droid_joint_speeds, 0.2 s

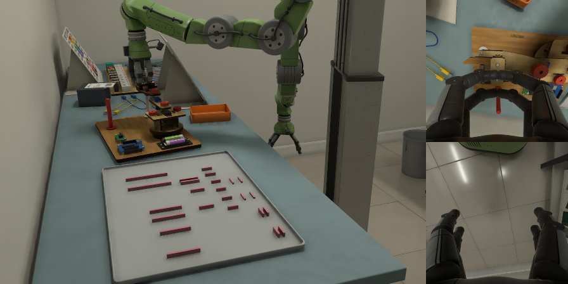R joints 92 2 -12 71 160 72 60, 71 -458 518, 0 0 -100, 99 13 0, 126, tips 18 -74 147, 18 74 147, -18 74 147, -18 -74 147. L joints -17 26 55 28 125 142 82, 601 37 969, -1 0 -100, -51 86 0, 0, tips 19 7 130, 18 -4 130, -18 -5 131, -18 6 131. Torso joints 704. Base. Camera 246 1480 1314, 8 -93 -36, -100 -7 -3

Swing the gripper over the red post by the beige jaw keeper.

[0.00, 0.00, 0.00, 0.00, 0.00, 0.00, 0.00, 0.00, 0.000, 0.000, 0.000, 0.000, 0.000, 0.000, 0.000, 0.000, 0.000, 0.000, 0.000, 0.000, 0.08, 0.19, -0.23, 0.02, 0.04, -0.04, 0.26, 1.00, 0.000, 0.000, 0.000, 0.000, 0.000, 0.000, 0.000, 0.000, 0.000, 0.000, 0.000, 0.000, 0.000, 0.000, 0.000, 0.00]
